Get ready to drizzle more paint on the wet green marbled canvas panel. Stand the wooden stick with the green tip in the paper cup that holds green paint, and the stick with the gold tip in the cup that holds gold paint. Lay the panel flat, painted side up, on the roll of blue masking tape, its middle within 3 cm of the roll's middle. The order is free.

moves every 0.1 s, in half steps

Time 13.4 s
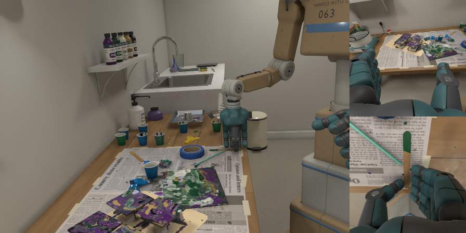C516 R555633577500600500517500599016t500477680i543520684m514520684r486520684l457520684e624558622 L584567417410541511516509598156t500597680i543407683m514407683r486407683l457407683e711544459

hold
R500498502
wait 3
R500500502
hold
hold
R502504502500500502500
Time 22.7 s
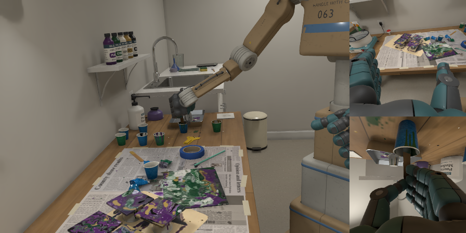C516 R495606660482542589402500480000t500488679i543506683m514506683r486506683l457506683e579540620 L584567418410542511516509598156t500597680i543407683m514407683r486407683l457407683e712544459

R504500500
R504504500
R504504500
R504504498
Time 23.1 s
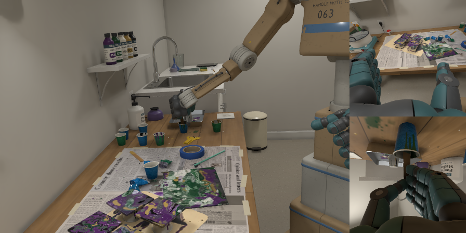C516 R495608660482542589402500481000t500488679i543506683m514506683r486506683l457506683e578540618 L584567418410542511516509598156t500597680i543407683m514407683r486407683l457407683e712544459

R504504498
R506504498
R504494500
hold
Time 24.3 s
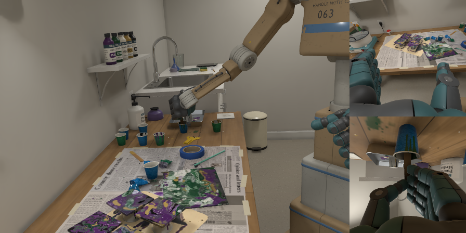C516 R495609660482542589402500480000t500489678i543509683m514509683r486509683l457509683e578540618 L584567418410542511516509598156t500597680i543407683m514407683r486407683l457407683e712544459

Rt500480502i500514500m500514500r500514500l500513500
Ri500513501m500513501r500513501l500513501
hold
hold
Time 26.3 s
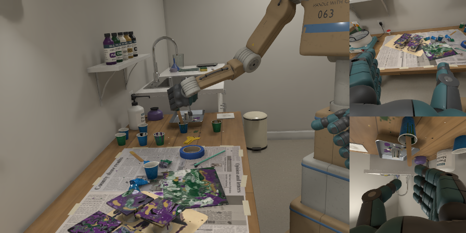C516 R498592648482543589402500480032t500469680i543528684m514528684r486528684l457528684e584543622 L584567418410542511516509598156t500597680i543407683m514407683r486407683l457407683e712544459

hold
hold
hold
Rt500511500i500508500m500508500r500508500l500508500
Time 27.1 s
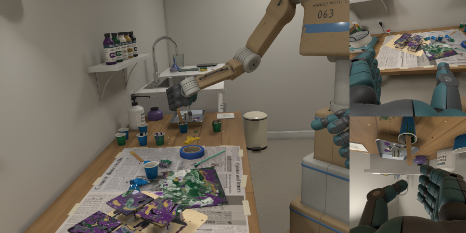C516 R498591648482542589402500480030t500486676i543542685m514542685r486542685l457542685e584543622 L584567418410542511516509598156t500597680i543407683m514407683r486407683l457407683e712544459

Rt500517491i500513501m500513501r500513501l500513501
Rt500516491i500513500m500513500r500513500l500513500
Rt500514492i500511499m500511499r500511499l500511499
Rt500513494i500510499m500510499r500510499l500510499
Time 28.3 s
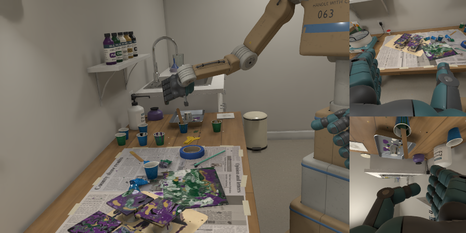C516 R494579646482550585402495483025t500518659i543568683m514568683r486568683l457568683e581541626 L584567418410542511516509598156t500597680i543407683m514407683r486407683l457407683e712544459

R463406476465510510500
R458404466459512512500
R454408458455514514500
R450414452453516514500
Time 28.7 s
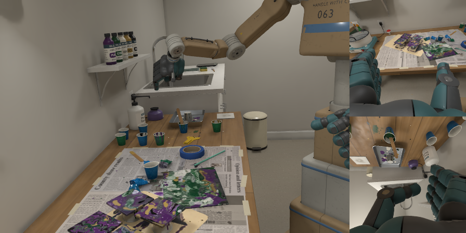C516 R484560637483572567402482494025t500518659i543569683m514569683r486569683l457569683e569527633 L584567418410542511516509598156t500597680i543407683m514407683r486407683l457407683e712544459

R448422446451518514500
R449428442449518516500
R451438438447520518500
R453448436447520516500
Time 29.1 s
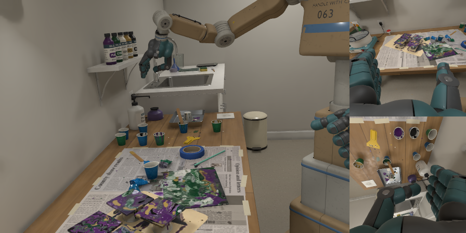C516 R472547624481591538405474517025t500518659i543569683m514569683r486569683l457569683e558511634 L584567418410542511516509598156t500597680i543407683m514407683r486407683l457407683e712544459

R459460442453518514500
R464468448461516510500
R474478459472512509500
R481484469482508507500
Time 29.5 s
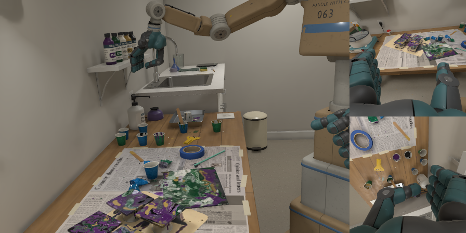C516 R465542614479596517409474533025t500518659i543569683m514569683r486569683l457569683e553503632 L584567418410542511516509598156t500597680i543407683m514407683r486407683l457407683e712544459

R493492484490504504500
R500494494
hold
hold
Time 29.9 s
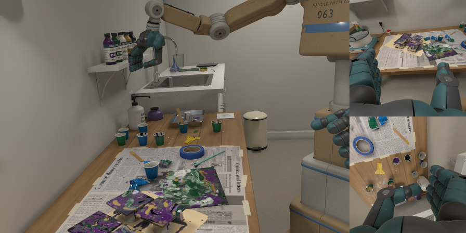C516 R463541612478597513410475535025t500518659i543569683m514569683r486569683l457569683e553502632 L584567418410542511516509598156t500597680i543407683m514407683r486407683l457407683e712544459

hold
R504500500 L504502500
R504508500e497512488 L502510500e488512497
R506518500e497524488 L502518500e488524497
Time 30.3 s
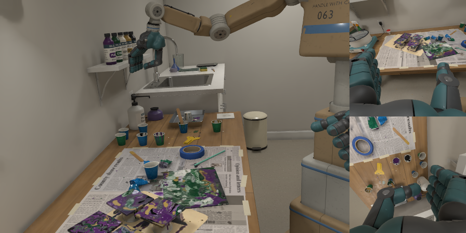C516 R463543612478597513410474535025t500518659i543569683m514569683r486569683l457569683e553503632 L584569418410542511516509598156t500597680i543407683m514407683r486407683l457407683e712545459

R506526500e495532488 L504526500e488532497
R504530500e495536486 L504532498e490536498
R504540500e495542486 L504542498e488542499
R504546500e497546486 L502548500e486544501
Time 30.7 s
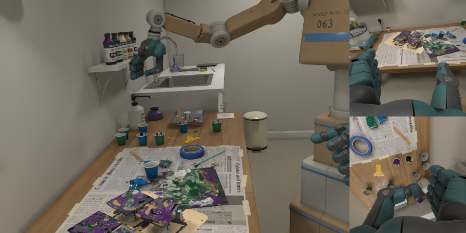C516 R464552612478597513410474535025t500518659i543569683m514569683r486569683l457569683e553511632 L584578418410542511516509598156t500597680i543407683m514407683r486407683l457407683e712553459

R504546500e497546486 L502548500e486544501
R504544500e497544486 L504544500e488542499
R504536500e497540488 L504536500e490540498
R504532500e495540488 L504534500e490540498
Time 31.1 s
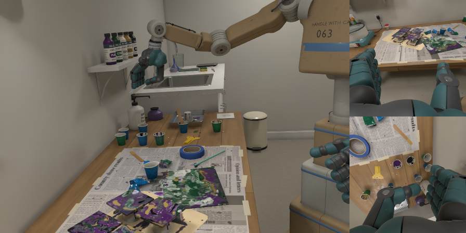C516 R463562612478597513410474535025t500518659i543569683m514569683r486569683l457569683e553521632 L584588418410542511516509598156t500597680i543407683m514407683r486407683l457407683e712562460

R504534500e495542488 L504538500e488542497
R504538500e495544488 L502540500e488542497
R504540500e497542488 L502540500e488542497
R504536500e497542488 L502538500e490540498
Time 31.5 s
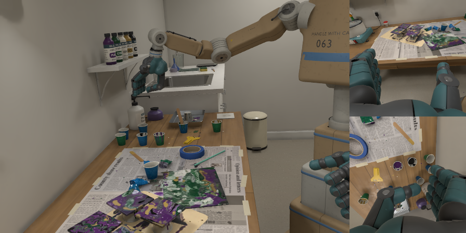C516 R463572612478597513410474535025t500518659i543569683m514569683r486569683l457569683e553530632 L584598418410542511516509598156t500597680i543407683m514407683r486407683l457407683e711572460

R506536498e497542488 L504538500e490540498
R504536500e495540488 L504538498e490540498
R504538500e495542488 L504540498e490540498
R504536500e495540488 L502538500e490540498
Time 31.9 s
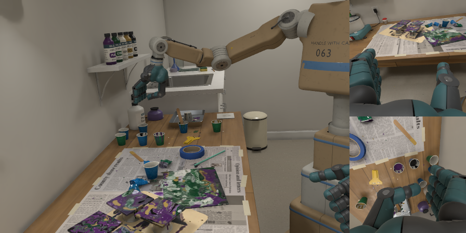C516 R463581612478597513410474535025t500518659i543569683m514569683r486569683l457569683e553539632 L584607418410542511516509598156t500597680i543407683m514407683r486407683l457407683e712581459

R504534500e495540488 L502534500e490540498
R504534500e494540490 L502536500e490540498
R504536500e495542488 L504540500e490540498
R504538500e495542488 L504540500e490540498
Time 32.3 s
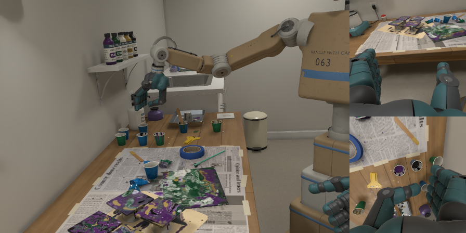C516 R463589612478597513410474535025t500518659i543569683m514569683r486569683l457569683e553548633 L584615418410542511516509598156t500597680i543407683m514407683r486407683l457407683e712590459

R504534500e494540490 L504534500e492540496
R504536500e494542490 L502536500e490540496
R504536500e494542490 L502536500e490540496
R504538500e494542490 L502540500e490542498
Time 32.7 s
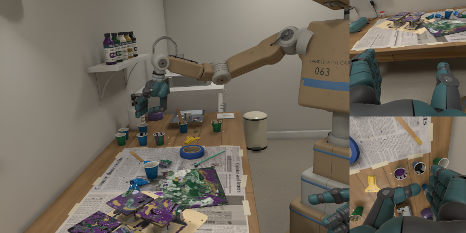C516 R463599612478597513410474535025t500518659i543569683m514569683r486569683l457569683e552557633 L584625418410542511516509598156t500597680i543407683m514407683r486407683l457407683e712599459

R504534500e494542490 L502536500e492540496
R504536500e494542490 L504538500e492540496
R504536500e494542490 L504536498e492540496
R504532500e494540492 L502534500e492540496
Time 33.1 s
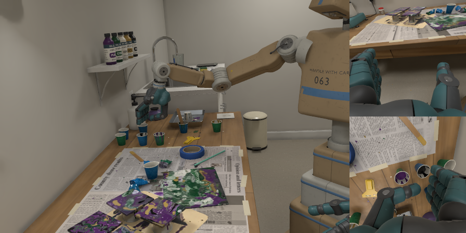C516 R464608612478597513410474535025t500518659i543569683m514569683r486569683l457569683e552566634 L584634418410542511516509598156t500597680i543407683m514407683r486407683l457407683e712608458

R504522500e492536492 L502526500e492538492
R502514500e492526490 L502516500e494528492
R502506500 L502506500e492514496
R504498500
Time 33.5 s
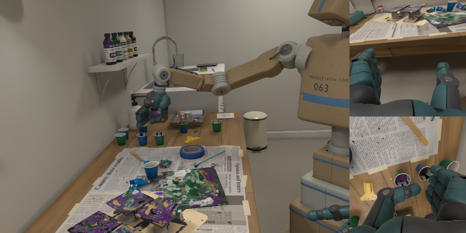C516 R463611612478597513410474535025t500518659i543569683m514569683r486569683l457569683e551572634 L584637418410542511516509598156t500597680i543407683m514407683r486407683l457407683e713614457

hold
hold
hold
R489496479490504504500
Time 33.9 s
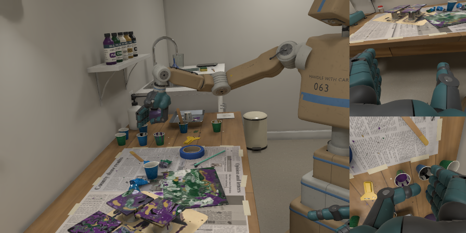C516 R463611611477597512410474536025t500518659i543569683m514569683r486569683l457569683e552572634 L584637418410542511516509598156t500597680i543407683m514407683r486407683l457407683e713614457

R474494459478508505500
R465492444464514508500
R461492440453520510500
R461494444450522510500
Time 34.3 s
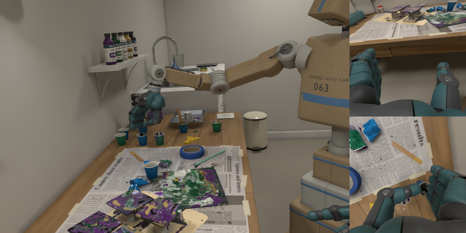C516 R454610599472595487417483552025t500518659i543569683m514569683r486569683l457569683e550569632 L584637418410542511516509598156t500597680i543407683m514407683r486407683l457407683e713614457

R461502444448522510500
R466512452453518510500
R474520461464514506500
R483524473476510505500
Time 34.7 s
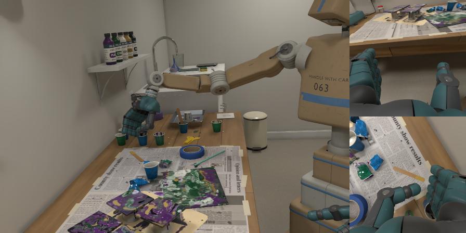C516 R447614588466586462424498565025t500518659i543569683m514569683r486569683l457569683e550570631 L584637418410542511516509598156t500597680i543407683m514407683r486407683l457407683e713614457

R489522481486506503500
R498512494
R502500498498502502500
hold
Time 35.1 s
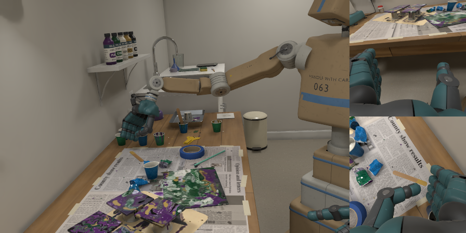C516 R445617587464584459426500567025t500518659i543569683m514569683r486569683l457569683e550572630 L584637418410542511516509598156t500597680i543407683m514407683r486407683l457407683e713614457

hold
R501496470
R501498438
R502498422 L502498498
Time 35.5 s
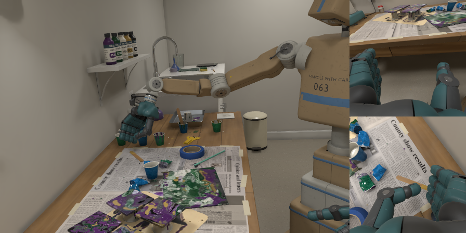C516 R445617578464584459426500567025t500518659i543569683m514569683r486569683l457569683e549573626 L584637418410542511516509598156t500597680i543407683m514407683r486407683l457407683e713614457

R501498426502500502500
R501498428
R501502434
R502516460
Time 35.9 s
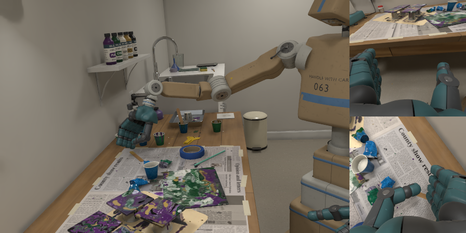C516 R444619564463584460426499567025t500518659i543569683m514569683r486569683l457569683e547574615 L584637418410542511516509598156t500597680i543407683m514407683r486407683l457407683e713614457

R503532488
R504532500
R504522502
hold
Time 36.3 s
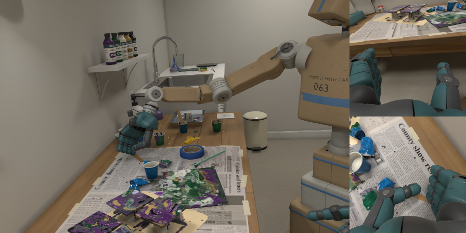C516 R444625563463584460426499567025t500518659i543569683m514569683r486569683l457569683e548576613 L584637418410542511516509598156t500597680i543407683m514407683r486407683l457407683e713614457

R506498500
hold
R504496502
hold
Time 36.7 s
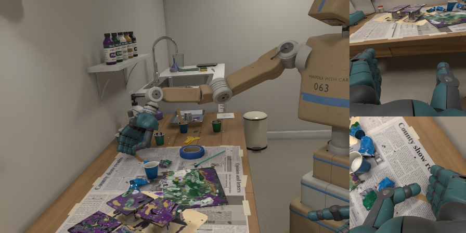C516 R444625563463584460426499567025t500518659i543569683m514569683r486569683l457569683e548576613 L584637418410542511516509598156t500597680i543407683m514407683r486407683l457407683e713614457

R504500500
R504504500
R504506500
R504506500
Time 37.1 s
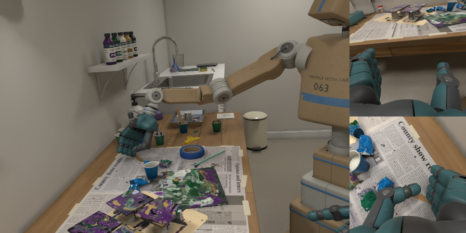C516 R444627563463584460426499567025t500518659i543569683m514569683r486569683l457569683e548577613 L584637418410542511516509598156t500597680i543407683m514407683r486407683l457407683e713614457

R504506500498500500500
R506506502
R506496500500500500500
Ri500500501m500500501r500500501l500500501
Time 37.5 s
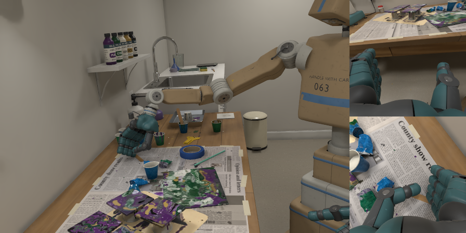C516 R444627563463584460425499567025t500518659i543569683m514569683r486569683l457569683e549577612 L584637418410542511516509598156t500597680i543407683m514407683r486407683l457407683e713614457

hold
hold
R504496502
Ri500499499m500499499r500499499l500499499
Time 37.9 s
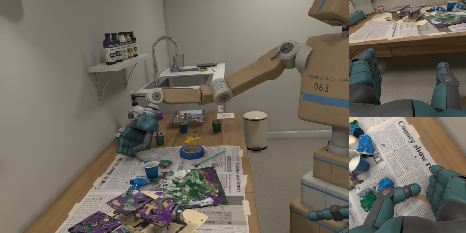C516 R444627563463584460426499567025t500518659i543569684m514569684r486569684l457569684e548577613 L584637418410542511516509598156t500597680i543407683m514407683r486407683l457407683e713614457

hold
Ri500501498m500501498r500501498l500501498
R510498504
R522498511
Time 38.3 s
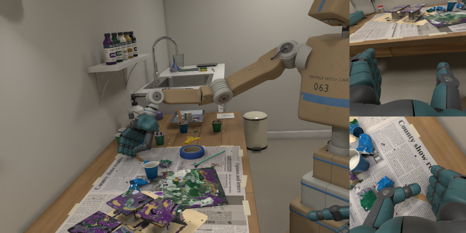C516 R445628564463584460426499567025t500518659i543569682m514569682r486569682l457569682e549577613 L584637418410542511516509598156t500597680i543407683m514407683r486407683l457407683e713614457

R535496518i500501501m500501501r500501501l500501501
R543498524i500500502m500500502r500500502l500500502
R547498528i500497503m500497503r500497503l500497503
R551500528i500496502m500496502r500496502l500496502
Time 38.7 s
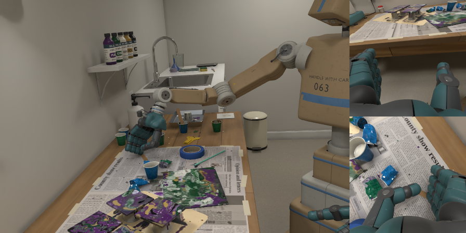C516 R454627568462584460425498567025t500518659i543569684m514569684r486569684l457569684e554584625 L584637418410542511516509598156t500597680i543407683m514407683r486407683l457407683e713614457

R553500528i500495502m500495502r500495502l500495502
R553500528i500497500m500497500r500497500l500497500
R547500526i500499499m500499499r500499499l500499499
R541500522i500504497m500504497r500504497l500504497
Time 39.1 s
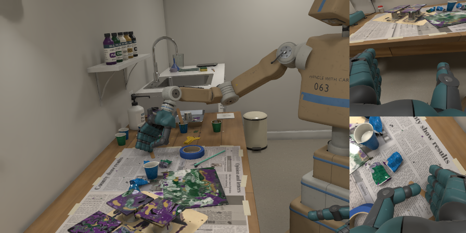C516 R463627573462584460425498567022t500518659i543566685m514566685r486566685l457566685e561587638 L584637418410542511516509598156t500597680i543407683m514407683r486407683l457407683e713614457

R533500518
R527498515i500505497m500505497r500505497l500505497
R520498511498502498500i500504498m500504498r500504498l500504498
Ri500502500m500502500r500502500l500502500
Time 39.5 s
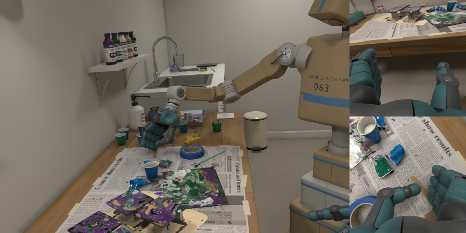C516 R469628577463584460426499567028t500518659i543572681m514572681r486572681l457572681e564586645 L584637418410542511516509598156t500597680i543407683m514407683r486407683l457407683e713614457

Ri500499502m500499502r500499502l500498502
Ri500496503m500496503r500496503l500496503
Ri500496503m500496503r500496503l500496503
R502488498t500458521i500492501m500492501r500492501l500492501
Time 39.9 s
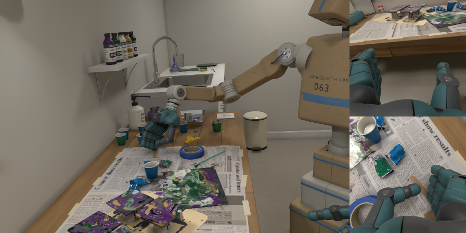C516 R469628577463584460426499567026t500517660i543569684m514569684r486569684l457569684e564586645 L584637418410542511516509598156t500597680i543407683m514407683r486407683l457407683e713614457

R498468498t500456522i500489500m500489500r500489500l500489500
R490454500502492502500t500461517l500491499
R484454503512478511500i500490499m500490499r500490499l500490499
R480466507521464517500i500489500m500489500r500489500l500489500
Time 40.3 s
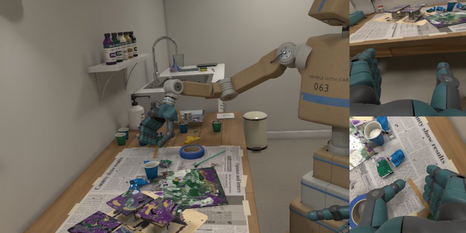C516 R466620577463584461419491558053t500478679i543557684m514557684r486557684l457557684e561582644 L584637418410542511516509598156t500597680i543407683m514407683r486407683l457407683e713614457

R476476509527456521500i500488500m500488500r500488500l500488500
R478484509529452521500i500488500m500488500r500488500l500488500
R480486509529450519500i500488500m500488500r500488500l500488500
R480486509529450517500i500488500m500488500r500488500l500488500
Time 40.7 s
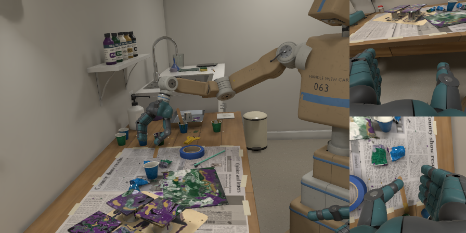C516 R461617579463587466408471526044t500475680i543544684m514544684r486544684l457544684e557580639 L584637418410542511516509598156t500597680i543407683m514407683r486407683l457407683e713614457

R482488509529450517500i500488500m500488500r500488500l500488500
R484488507529450517500i500487500m500487500r500487500l500487500
R486488507529448515500i500487500m500487500r500487500l500487500
R486488505527448513500t500501500i500499500m500499500r500499500l500499500
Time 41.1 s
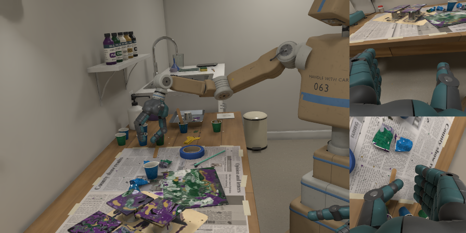C516 R456616581465589472411459481029t500474680i543529684m514529684r486529684l457529684e553577633 L584637418410542511516509598156t500597680i543407683m514407683r486407683l457407683e713614457

R488488505528448511500t500507498i500499499m500499499r500499499l500499499
R490486506528446511500t500500501i500495500m500495500r500495500l500495500
R494486504526446511500t500503499i500496499m500496499r500496499l500496499
R496488504526446509500t500506498i500495499m500495499r500495499l500495499
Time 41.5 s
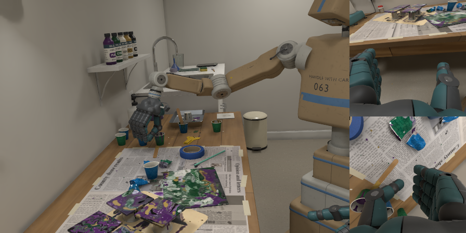C516 R453614583468592477434462435022t500477680i543525683m514525683r486525683l457525683e550574627 L584637418410542511516509598156t500597680i543407683m514407683r486407683l457407683e713614457

R496486504526444507500t500498500i500497500m500497500r500497500l500497500
R498486502524444507500t500496501
R500486500524444505500
R502486500522444503500
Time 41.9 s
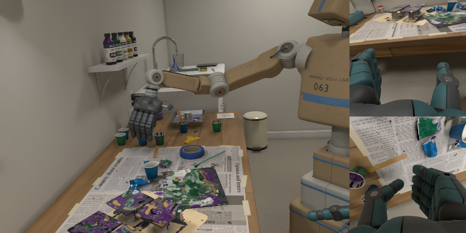C516 R452612583473595482470475408021t500475680i543523683m514523683r486523683l457523683e547570621 L584637418410542511516509598156t500597680i543407683m514407683r486407683l457407683e713614457

R502484498520444503500
R504486500520444503500
R506484498520444503500
R508484496518442501500
